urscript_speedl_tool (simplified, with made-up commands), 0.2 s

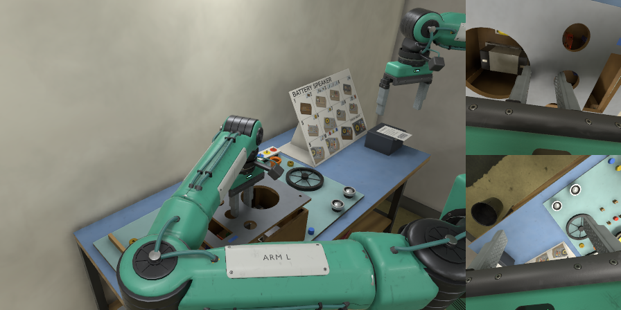R 445 364 857, 0 100 0, -95 0 -30, 110. L 21 552 668, 0 100 0, -73 1 -69, 34. Base. Camera 716, 0 51 86, 100 0 0

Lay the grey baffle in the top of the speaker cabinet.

right: speedl(in_tool([0.000, 0.000, 0.000, 0.00, 0.00, 0.00]), a=5)
right: rq_move(0)
left: speedl(in_tool([0.000, 0.002, 0.029, 0.00, 0.01, -0.04]), a=5)
left: rq_move(199)
set_base([0.000, 0.000, 0.00])
